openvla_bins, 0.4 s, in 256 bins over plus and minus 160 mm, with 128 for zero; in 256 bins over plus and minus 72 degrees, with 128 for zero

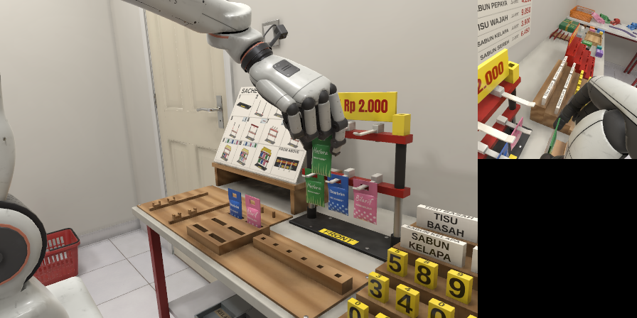R 160 -30 677, 33 84 44, 60 18 -78, 27, tips 22 34 176, 22 100 178, 9 64 89, -15 61 79, -31 59 72. Base. Camera 376, -7 -97 -22

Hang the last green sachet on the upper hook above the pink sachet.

165 125 123 129 129 127 23 128 128 128 128 128 128 128 128 128 128 128 128 128 128 128 128 128 128
